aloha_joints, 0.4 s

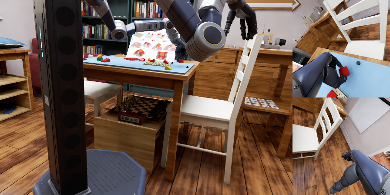R joints 60 47 -44 114 32 -106 21, 464 -344 929, 0 0 -100, 97 -26 0, 96, tips 15 -12 123, 21 106 124, 4 106 125, -13 107 122, -28 104 102. L joints 14 54 -51 59 26 -63 21, 673 106 776, 0 0 -100, -99 15 0, 13, tips 15 -27 124, 15 -66 125, 7 -43 64, -10 -41 58, -22 -41 53. Torso joints 496. Base. Camera -354 -759 912, 63 72 -30, 76 -64 5
[0.252, 0.944, -0.883, 1.022, 0.461, -1.096, 0.364, 0.14, 0.015, -0.027, 0.124, 0.015, -0.066, 0.125, 0.007, -0.043, 0.064, -0.010, -0.041, 0.058, -0.022, -0.041, 0.053, 1.042, 0.824, -0.767, 1.989, 0.562, -1.845, 0.370, 1.00, 0.015, -0.012, 0.123, 0.021, 0.106, 0.124, 0.004, 0.106, 0.125, -0.013, 0.107, 0.122, -0.028, 0.104, 0.102, 0.496, 0.000, 0.000, 0.000]

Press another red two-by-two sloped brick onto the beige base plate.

[0.344, 0.813, -0.912, 1.365, 0.129, -1.473, 0.897, 0.00, 0.020, -0.066, 0.105, 0.023, -0.026, 0.104, 0.007, -0.044, 0.063, -0.010, -0.042, 0.056, -0.022, -0.042, 0.051, 1.042, 0.824, -0.768, 1.988, 0.561, -1.844, 0.370, 1.00, 0.015, -0.012, 0.123, 0.021, 0.106, 0.124, 0.004, 0.106, 0.125, -0.013, 0.107, 0.122, -0.028, 0.104, 0.102, 0.496, 0.000, 0.000, 0.000]
